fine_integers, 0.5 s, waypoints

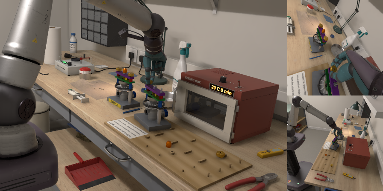R 584 151 164, -1 0 -100, 73 68 -1, 17, tips 15 28 124, 24 59 125, 6 61 126, -10 43 56, -22 41 51. Base. Camera -97 -702 456, 58 75 -31, 80 -59 7
58407,15074,16430,-12533,-28723,52,1703,1489,2768,12438,2384,5893,12528,593,6050,12572,-980,4266,5577,-2175,4140,5114,0,0,0

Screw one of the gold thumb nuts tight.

58510,14932,16451,-20116,-24148,-65,233,1541,3738,12230,2283,5409,12368,644,5586,12438,-1005,4222,5590,-2121,4097,5114,3,-4,0
